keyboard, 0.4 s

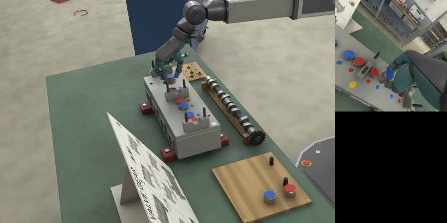R -73 704 1293, 0 100 0, -96 0 -30, 24, tips 15 26 122, 24 65 123, 6 66 122, -8 29 65, -16 31 56. Base. Camera 850, -6 55 83, 99 12 0

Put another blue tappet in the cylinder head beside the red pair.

> a2 f12 w2 x15 thumb 1 0 0
